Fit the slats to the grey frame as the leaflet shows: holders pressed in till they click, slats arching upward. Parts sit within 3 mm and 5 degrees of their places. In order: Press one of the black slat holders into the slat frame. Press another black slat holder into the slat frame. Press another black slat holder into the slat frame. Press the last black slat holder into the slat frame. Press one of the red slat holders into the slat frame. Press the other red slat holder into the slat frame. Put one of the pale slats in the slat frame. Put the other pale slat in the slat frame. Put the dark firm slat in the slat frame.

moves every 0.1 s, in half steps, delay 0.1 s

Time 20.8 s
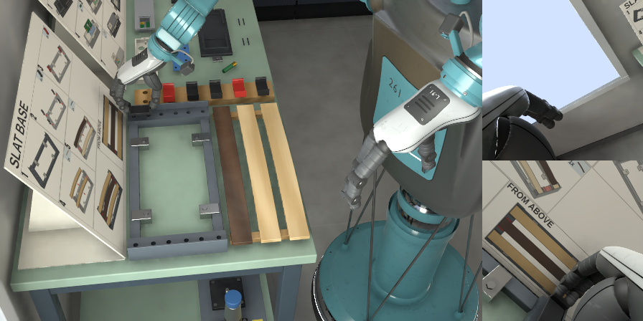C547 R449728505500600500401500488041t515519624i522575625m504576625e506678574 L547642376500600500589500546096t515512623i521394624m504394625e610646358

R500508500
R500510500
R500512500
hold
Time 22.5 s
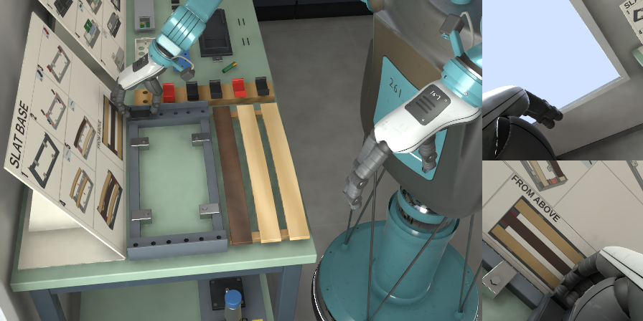C547 R449731505500600500401500488043t514518624i521575625m504576625e506680574 L547642376500600500589500546096t515512623i521394624m504394625e610646358

R500488500t500499500i500502500m500502500
R501474502t500498500i500502500m500502500
R505458505500492500500t500494500i500505500m500505500
R513452509500480500500t501494500i500505500m500505500
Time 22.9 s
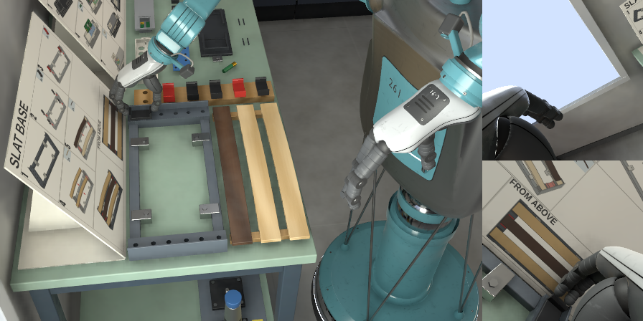C547 R449727505500600500401500487048t514515624i522578625m504578625e507678575 L547642376500600500589500546096t515512623i521394624m504394625e610646358

R524462518500462500500t501497500i500502500m500502500
R532478526500446500500
R538492531499438498500t500501500
R538498533499436498500
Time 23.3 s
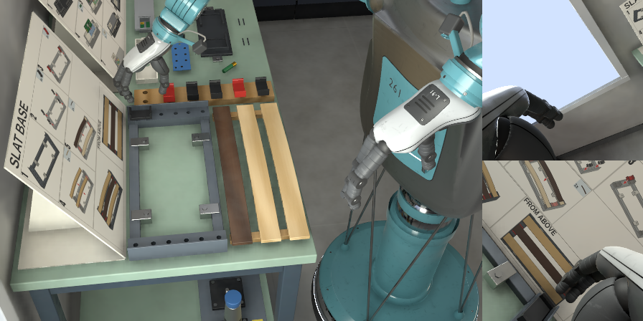C547 R455720509500600500409500458055t515511624i522581625m504581625e513674585 L548642376500600500589500546096t515512623i521394624m504394625e610646358

R540500532500434500500t500501500
R540502532500434500500
R540502532499434498500
R538502533499434498500
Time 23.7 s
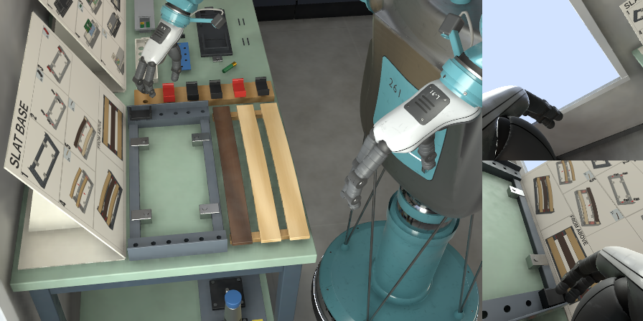C547 R463720516499600500439500421054t515512624i521581625m504581625e521670594 L548642376500600500589500546096t515512623i521394624m504394625e610646358

R538500533498434499500
R540500532499436498500
R540502530499436498500
R535502529499440498500
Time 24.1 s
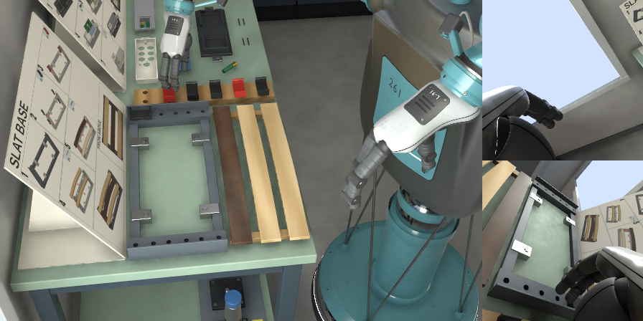C547 R472720523499600500482500402054t515512624i521581625m504581625e524669597 L548642376500600500589500546096t515512623i521394624m504394625e610646358

R527502521501456498500
R518502513502472499500
R508502506500486500500
R503500503
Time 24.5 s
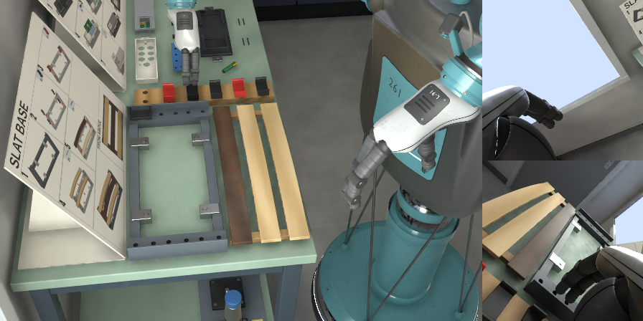C547 R477720526499600499511499401054t515512624i521581625m504581625e525669597 L547642376500600500589500546096t515512623i521394624m504394625e610646358

hold
hold
hold
R499508498502500499500
R499516498
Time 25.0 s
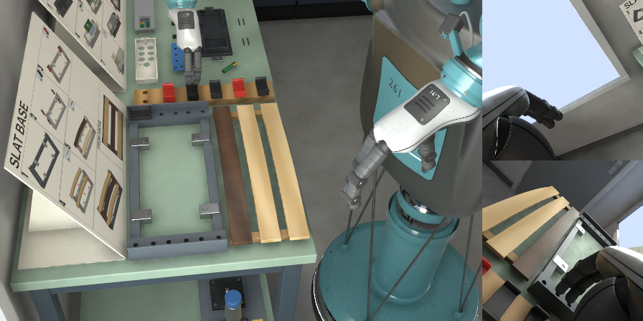C547 R477720527500600499512499401054t515512624i521581625m504581625e524669597 L547642376500600500589500546096t515512623i521394624m504394625e610646358

R498528501502498499500
R498536501
R500542500
R500540500
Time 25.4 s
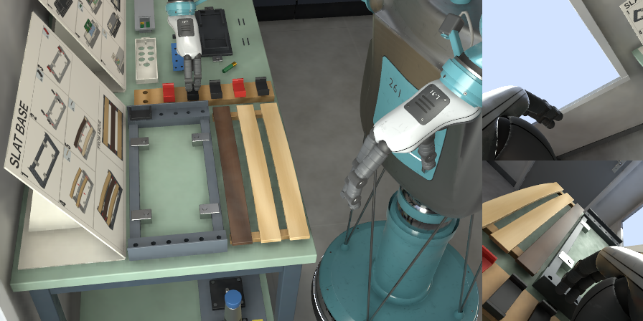C547 R477727527500600501513501401054t515512624i521581625m504581625e523671596 L547642376500600500589500546096t515512623i521394624m504394625e610646358

R500530500e495500495
R500518500
R500508500
hold
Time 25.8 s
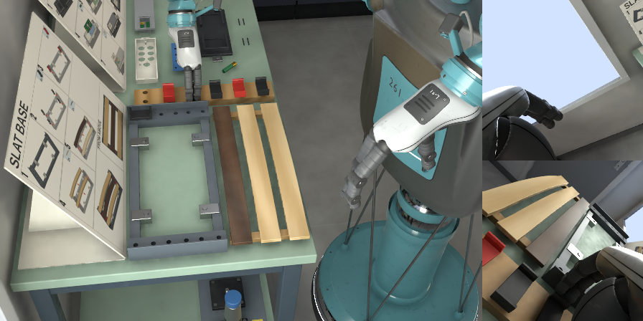C547 R477732527500600500513500401054t515512624i521581625m504581625e523671595 L548642376500600500589500546096t515512623i521394624m504394625e611646358

hold
Rm500502501
hold
Rt500506500i500494500m500495500
Rt500511500i500489500m500489500
